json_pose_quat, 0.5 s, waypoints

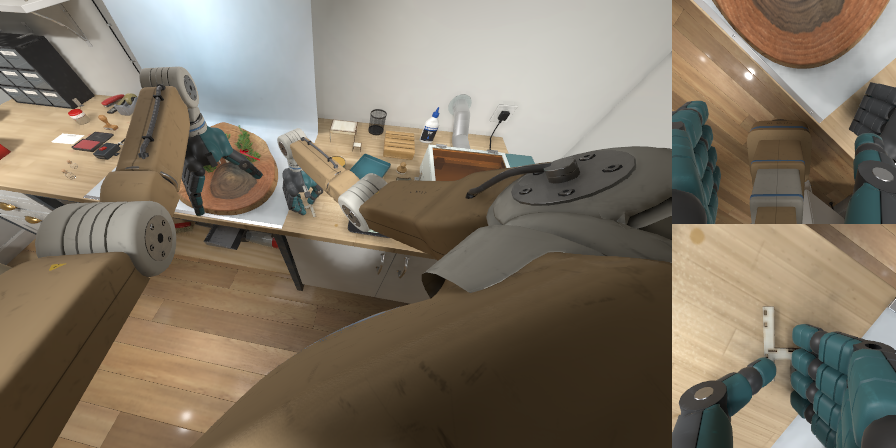R 626 -273 26, -1 -2 -100, 26 96 -2, 17, tips 0 -23 180, 43 20 183, 14 20 183, -14 20 183, -43 20 183. L 648 -43 231, 0 0 -100, 0 -100 0, 156, tips 0 97 180, 43 -93 183, 14 -93 183, -14 -93 183, -43 -93 183. Camera 81 -43 711, 46 -32 -83, -57 -82 0
{"right": {"position": [0.626, -0.273, 0.026], "rotation": [0.002, -0.133, -0.991, 0.010], "gripper": 0.017, "thumb": [0.000, -0.023, 0.180], "index": [0.043, 0.020, 0.183], "middle": [0.014, 0.020, 0.183], "ring": [-0.014, 0.020, 0.183], "little": [-0.043, 0.020, 0.183]}, "left": {"position": [0.648, -0.043, 0.231], "rotation": [0.001, -1.000, -0.002, 0.001], "gripper": 0.156, "thumb": [0.000, 0.097, 0.180], "index": [0.043, -0.093, 0.183], "middle": [0.014, -0.093, 0.183], "ring": [-0.014, -0.093, 0.183], "little": [-0.043, -0.093, 0.183]}}

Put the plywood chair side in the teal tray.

{"right": {"position": [0.624, -0.295, 0.072], "rotation": [-0.003, -0.195, -0.981, 0.010], "gripper": 0.002, "thumb": [0.000, -0.004, 0.172], "index": [0.043, 0.013, 0.181], "middle": [0.014, 0.013, 0.181], "ring": [-0.014, 0.013, 0.181], "little": [-0.043, 0.013, 0.181]}, "left": {"position": [0.649, -0.043, 0.230]}}
